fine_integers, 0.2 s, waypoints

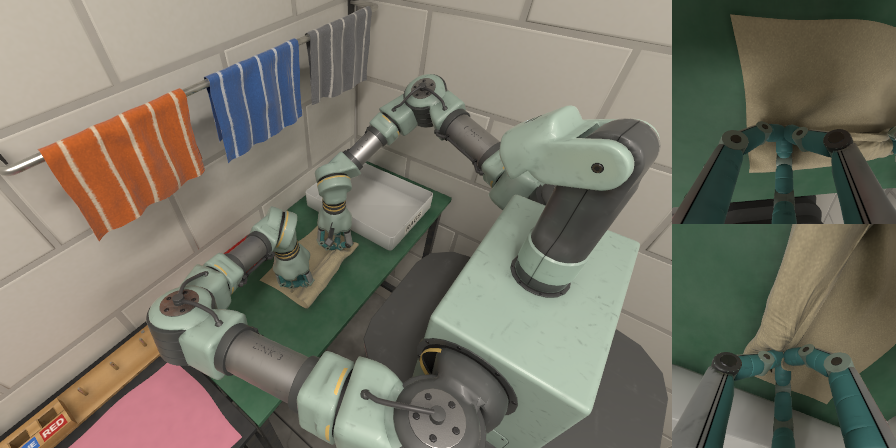R 484 -146 848, 0 0 -100, 100 0 0, 1, tips 0 -9 142, 8 4 142, -8 3 142. L 482 8 846, 0 -14 -99, 59 -80 12, 0, tips 0 8 143, 6 -3 143, -4 -2 143. Base. Camera 49 362 1625, 45 -53 -72, -78 -62 -3
48373,-14620,84772,-22173,-22192,7,140,0,-850,14192,820,382,14163,-788,329,14169,48201,772,84593,28570,9340,-619,0,0,750,14316,627,-296,14343,-355,-167,14272,0,0,0

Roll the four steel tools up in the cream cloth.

48382,-14624,84546,-22171,-22199,10,2247,0,1231,12774,-1990,-1097,11750,1944,-1108,11842,48201,767,84485,28581,9338,-613,3298,0,-1580,12610,-2398,1383,11433,2549,1495,11373,0,-1,2
